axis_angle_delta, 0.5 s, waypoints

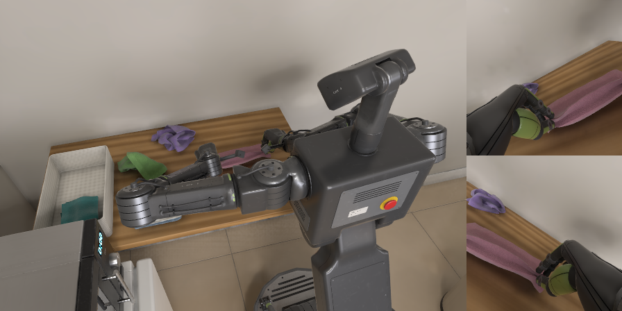R 421 77 960, 29 16 -94, 95 1 30, 2, tips 15 38 124, 23 53 126, 4 55 126, -12 48 122, -27 49 110. L 421 280 961, 30 -16 -94, -95 -2 -30, 1, tips 19 -36 126, 26 -50 126, 4 -53 125, -12 -47 122, -28 -49 110. Base. Camera -444 442 1863, 68 -19 -71, -29 -95 -3

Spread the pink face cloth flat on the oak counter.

right position: -3.0 0.0 -2.1; rotation: 0.01 -1.00 0.01 4.7; gripper: 0.0; thumb: 0.2 2.1 -0.8; index: -0.3 -1.3 -0.5; middle: 0.1 -0.6 -0.3; little: 0.0 0.0 0.0
left position: -3.0 -0.1 -2.2; rotation: 0.09 -1.00 -0.01 4.7; gripper: 0.0; thumb: -0.1 -2.5 -0.9; index: -0.6 1.3 -0.5; middle: 0.1 0.5 -0.3; little: 0.0 0.0 0.0
base: 0.0 0.0 0.0
